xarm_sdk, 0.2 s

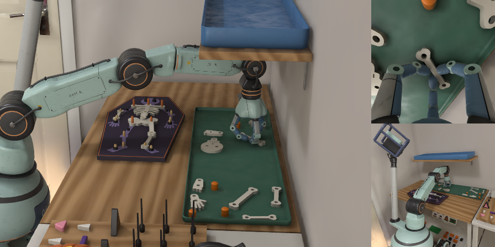R 682 117 3, 3 1 -100, 98 -22 3, 14, tips 0 -14 132, 15 8 132, -12 7 132. Base. Camera 565 -1535 745, -5 92 -38, 100 5 1
arm.set_servo_cartesian([682.0, 117.4, 2.9, 178.5, -0.8, 77.5])
arm.set_gripper_position(85)
arm.move_thumb(0.0, -14.1, 131.8)
arm.move_index(14.9, 8.2, 132.5)
arm.move_middle(-12.5, 6.9, 131.9)
base.move(0.0, 0.0, 0.0)

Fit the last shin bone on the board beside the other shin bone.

arm.set_servo_cartesian([681.0, 117.3, 9.9, 178.6, -0.7, 77.5])
arm.set_gripper_position(70)
arm.move_thumb(0.0, -14.6, 132.3)
arm.move_index(12.3, 6.7, 131.8)
arm.move_middle(-10.8, 6.7, 131.3)
base.move(-0.2, 0.2, 0.0)
